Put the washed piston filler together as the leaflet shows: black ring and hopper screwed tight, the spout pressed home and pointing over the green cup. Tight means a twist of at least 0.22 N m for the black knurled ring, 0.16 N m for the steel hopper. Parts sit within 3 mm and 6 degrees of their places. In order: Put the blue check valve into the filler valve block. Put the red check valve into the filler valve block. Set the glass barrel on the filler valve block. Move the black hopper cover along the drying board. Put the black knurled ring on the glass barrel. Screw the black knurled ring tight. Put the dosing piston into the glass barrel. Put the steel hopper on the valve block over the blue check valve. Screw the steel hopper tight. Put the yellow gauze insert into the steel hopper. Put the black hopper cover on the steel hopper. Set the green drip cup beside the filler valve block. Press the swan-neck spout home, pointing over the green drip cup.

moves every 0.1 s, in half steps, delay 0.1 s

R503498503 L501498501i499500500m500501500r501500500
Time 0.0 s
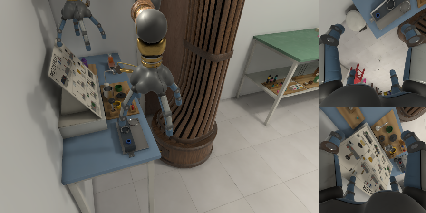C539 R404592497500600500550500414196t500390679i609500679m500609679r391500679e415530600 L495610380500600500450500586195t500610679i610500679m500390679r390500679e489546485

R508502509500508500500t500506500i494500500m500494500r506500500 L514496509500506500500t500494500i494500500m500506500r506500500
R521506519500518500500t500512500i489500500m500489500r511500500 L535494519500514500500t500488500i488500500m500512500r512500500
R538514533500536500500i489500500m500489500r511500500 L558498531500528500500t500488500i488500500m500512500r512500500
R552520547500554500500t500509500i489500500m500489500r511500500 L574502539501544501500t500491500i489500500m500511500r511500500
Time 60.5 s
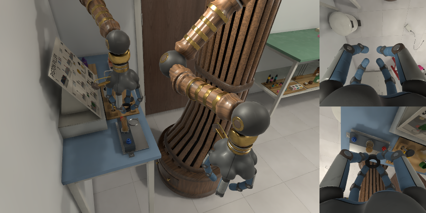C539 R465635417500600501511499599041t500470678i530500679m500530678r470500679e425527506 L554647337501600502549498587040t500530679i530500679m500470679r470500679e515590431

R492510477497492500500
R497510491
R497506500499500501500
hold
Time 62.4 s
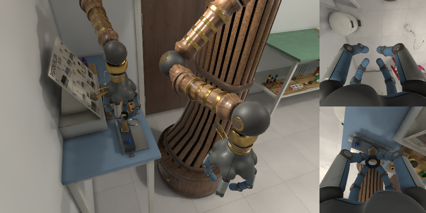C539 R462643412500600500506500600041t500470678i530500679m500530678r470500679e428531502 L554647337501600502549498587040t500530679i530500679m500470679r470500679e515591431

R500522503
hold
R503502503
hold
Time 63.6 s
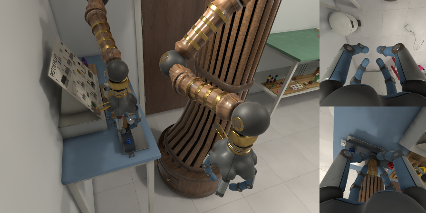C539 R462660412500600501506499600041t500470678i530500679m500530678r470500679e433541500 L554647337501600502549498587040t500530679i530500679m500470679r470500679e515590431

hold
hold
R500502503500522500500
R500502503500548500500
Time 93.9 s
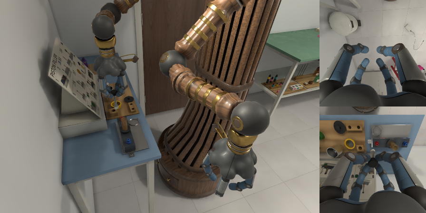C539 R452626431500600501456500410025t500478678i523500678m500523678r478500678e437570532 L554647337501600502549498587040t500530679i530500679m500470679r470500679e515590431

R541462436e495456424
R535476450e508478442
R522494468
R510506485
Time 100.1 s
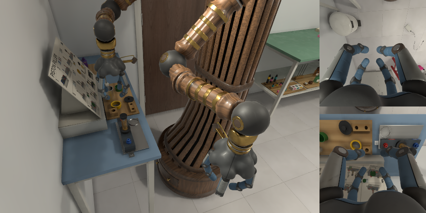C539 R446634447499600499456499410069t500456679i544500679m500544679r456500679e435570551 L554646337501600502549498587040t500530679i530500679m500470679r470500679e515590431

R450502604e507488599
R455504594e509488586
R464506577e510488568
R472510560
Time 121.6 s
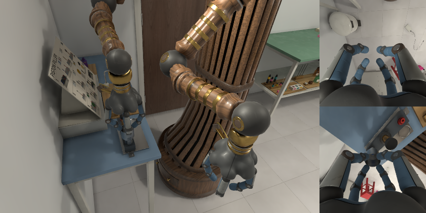C539 R469641395500600500598500519038t500472679i530500679m501529679r471500679e440548492 L554647337501600502549498587040t500530679i530500679m500470679r470500679e515590431

R499514504500598500500e513532507
R499514504499598501500t500498500r501498500e513534507
R500514506499598501500e514536509
R500514503500598500500e517534506
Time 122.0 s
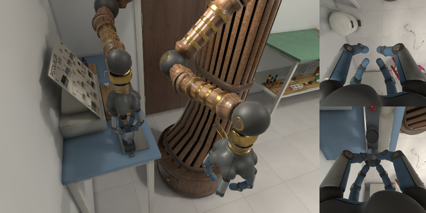C539 R469641395500600500585500448038t500471679i529500679m500529679r471500679e442554494 L554647337501600502549498587040t500530679i530500679m500470679r470500679e515590431

R499512504500596500500r502499500e518534505
R500512506500596500500e518536507
R500512506500598500500t500500501i497500501e520536506
R500512506500600500500e521536505
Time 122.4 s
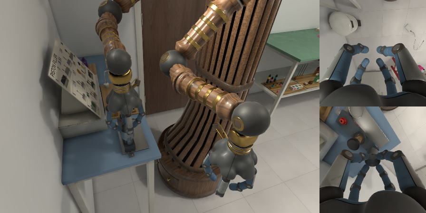C539 R469641394500600500528500404039t500470679i529500679m500528679r471499679e445560496 L554647337501600502549498587040t500530679i530500679m500470679r470500679e515590431

R500514506501602501500i497500500e524536505
R500514506501602501500e525538503
R500514506500598500500r503500500e521532505
R500514506500592500500i498500500m501500500e516522502
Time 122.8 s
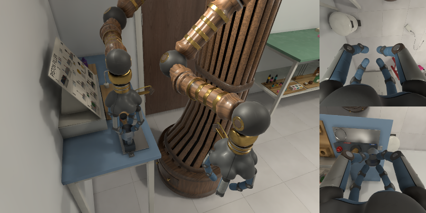C539 R469641394500600500454500411038t500471679i529500679m499529679r471500679e449567497 L554647337501600502549498587040t500530679i530500679m500470679r470500679e515590431

R501514504501586501500e517520500
R501514504501588501500t500501500i497501499e524528502
R503514506500596500500e530534505
R501514504499602501500e530536505
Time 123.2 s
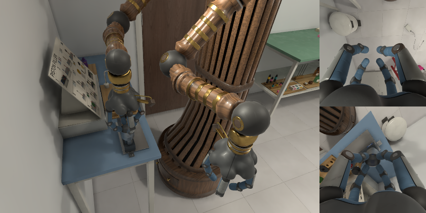C539 R469641394500600500408500460038t500471679i529499679m500529679r471500679e452572497 L554647337501600502549498587040t500530679i530500679m500470679r470500679e515590431

R501514504499602501500r503500499e531534503
R501514504500602500500e533534502
R501514504500602500500t500500499e534532500
R501514504500602503500i497501499e537532501
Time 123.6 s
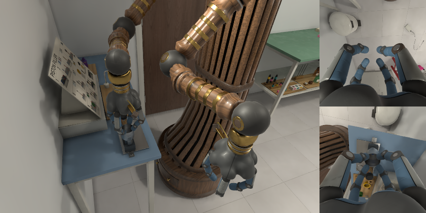C539 R469641395501600500407501536038t500472679i529500679m500529679r471500679e458578498 L554647337501600502549498587040t500530679i530500679m500470679r470500679e515590431

R501514504500604503500m499500500e537532501
R503514503500594500500t500499500e541532499
R501514504500574500500e538528499
R501514504499548501500r504499499e524518499
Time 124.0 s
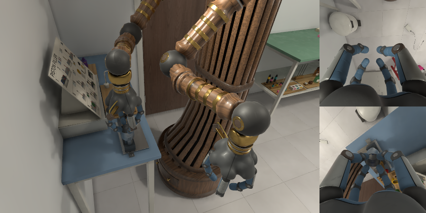C539 R469642395501600500454500589039t500471678i529500679m500529679r471500679e466585498 L554646337501600502549498587040t500530679i530500679m500470679r470500679e515590431

Rm500499500
R501512504500506500500i497500499
hold
hold
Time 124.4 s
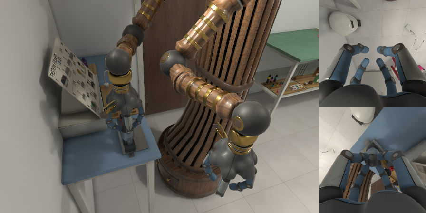C539 R469642395500600500468500595039t500471679i529500679m500529679r471500679e469587498 L554647337501600502549498587040t500530679i530500679m500470679r470500679e515590431

R501498504t500501500
R501486504500496500500
R500486503499478501500i496500499
R501490501499454501500
R501496504500426500500i501500500r499500500e473476498
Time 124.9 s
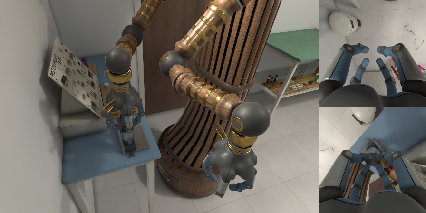C539 R469640395500600500461500592037t500472679i527500678m500528679r474499678e468586498 L554647337501600502549498587040t500530679i530500679m500470679r470500679e515590431

R500498503500404500500r497501500
R499498501500396500500i503500501e463468497
R500498503501396499500
R500498503500398497500
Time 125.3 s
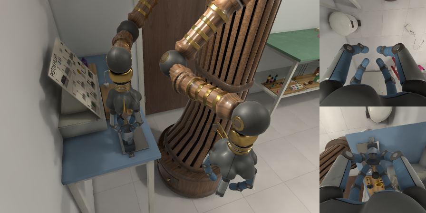C539 R469640395499600500412499547037t500472679i528500678m500528679r472500678e462581498 L554647337501600502549498587040t500530679i530500679m500470679r470500679e515590432

R500498503499400499500e467468498
R500498503500400500500
R500496503500400500500
R500498503501400499500e473466495
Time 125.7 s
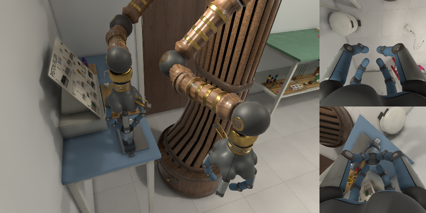C539 R469640395499600500404499471037t500472679i529500679m500528679r471500678e455575498 L554647337501600502549498587040t500530679i530500679m500470679r470500679e515590431

R500498503501400499500
R500498503500400500500e476464493
R501498504499402499500
R500498503501402499500
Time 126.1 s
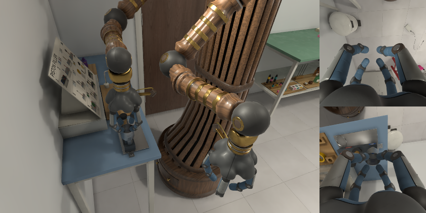C539 R469640395499600500452500412037t500472679i529500679m500528679r471500678e449568497 L554647337501600502549498587040t500530679i530500679m500470679r470500679e515590431

R500498503501400499500e480464488
R501498501500400500500
R500498503500404500500
R503498503500404500500e487468490
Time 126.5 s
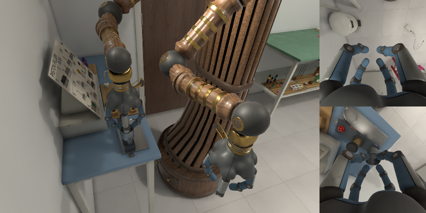C539 R469640395499600500526500404037t500472679i529500679m500528679r471500678e445560496 L554647337501600502549498587040t500530679i530500679m500470679r470500679e515591431

R501498504500404500500
R500496503500406500500
R500498503501406499500e490472490
R500498503501404499500
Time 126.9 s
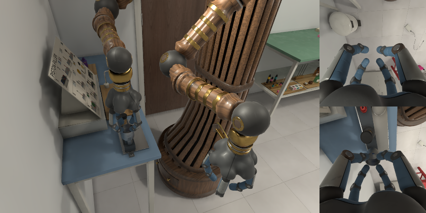C539 R469640395499600500584500446037t500472679i529500679m500528679r471500678e442554495 L554647337501600502549498587040t500530679i530500679m500470679r470500679e515590432

R500498503500404500500
R501498501499406499500e493474493
R500498503500406500500
R500496503500404500500
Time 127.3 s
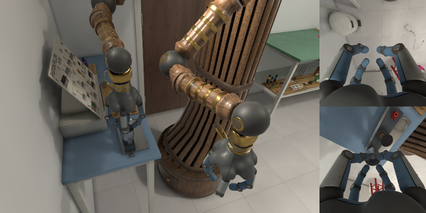C539 R469640395500600500599500517037t500472679i529500679m500528679r471500678e440548493 L554647337501600502549498587040t500530679i530500679m500470679r470500679e515590431

R503498503500404500500e496480493
R500498503500404500500
R500498503500404500500e497478491
R501496501499406499500e493452482
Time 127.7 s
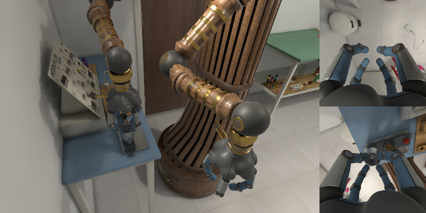C539 R469640395500600500568500573037t500472679i529500679m500528679r471500678e439543491 L554647337501600502549498587040t500530679i530500679m500470679r470500679e515590431

R503498503500410500500e495424469
R500496503500424500500e499444476
R500496503500446500500
R501498504500472500500
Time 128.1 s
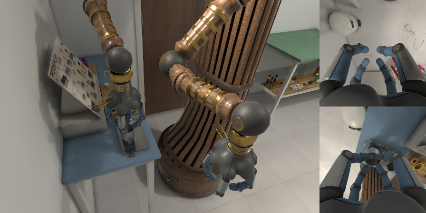C539 R469640395499600500498500600037t500472679i529500679m500528679r471500678e437531486 L554647337501600502549498587040t500530679i530500679m500470679r470500679e515590431

hold
hold
hold
R500506503
